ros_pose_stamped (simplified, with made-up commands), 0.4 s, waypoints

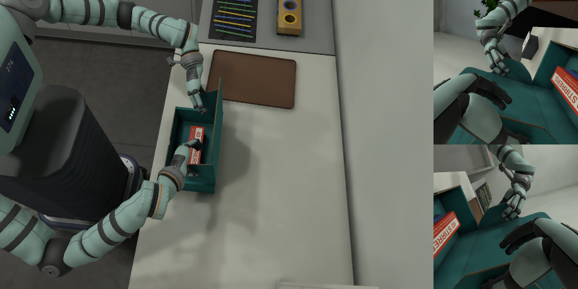R 566 -77 173, 48 34 -80, 0 92 39, 53, tips 12 -2 104, 17 64 105, 3 63 106. L 566 88 172, 48 -34 -81, 0 92 -39, 50, tips 12 -1 104, 17 -63 105, 3 -64 105. Base. Camera 627 -389 941, -2 42 -91, 99 10 3
right_pose: {position: {x: 0.5659, y: -0.0772, z: 0.1729}, orientation: {x: 0.049, y: 0.948, z: 0.194, w: 0.246}}
right_gripper: {position: 0.0528}
right_thumb: {thumb_x: 0.0122, thumb_y: -0.0019, thumb_z: 0.1042}
right_index: {index_x: 0.0175, index_y: 0.0637, index_z: 0.1055}
right_middle: {middle_x: 0.0032, middle_y: 0.0633, middle_z: 0.1057}
left_pose: {position: {x: 0.5663, y: 0.0876, z: 0.1720}, orientation: {x: -0.048, y: 0.949, z: -0.192, w: 0.244}}
left_gripper: {position: 0.0502}
left_thumb: {thumb_x: 0.0121, thumb_y: -0.0008, thumb_z: 0.1041}
left_index: {index_x: 0.0175, index_y: -0.0635, index_z: 0.1052}
left_middle: {middle_x: 0.0034, middle_y: -0.0638, middle_z: 0.1053}
base: {forward: 0.0000, left: 0.0000, turn_left: 0.000}

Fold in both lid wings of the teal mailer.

right_pose: {position: {x: 0.5672, y: -0.0774, z: 0.1696}, orientation: {x: 0.058, y: 0.953, z: 0.173, w: 0.242}}
right_gripper: {position: 0.0428}
right_thumb: {thumb_x: 0.0130, thumb_y: 0.0010, thumb_z: 0.1047}
right_index: {index_x: 0.0174, index_y: 0.0547, index_z: 0.1055}
right_middle: {middle_x: 0.0032, middle_y: 0.0538, middle_z: 0.1057}
left_pose: {position: {x: 0.5684, y: 0.0892, z: 0.1691}, orientation: {x: -0.058, y: 0.954, z: -0.173, w: 0.239}}
left_gripper: {position: 0.0414}
left_thumb: {thumb_x: 0.0126, thumb_y: -0.0022, thumb_z: 0.1043}
left_index: {index_x: 0.0175, index_y: -0.0554, index_z: 0.1053}
left_middle: {middle_x: 0.0034, middle_y: -0.0558, middle_z: 0.1054}
base: {forward: -0.0004, left: -0.0005, turn_left: 0.000}
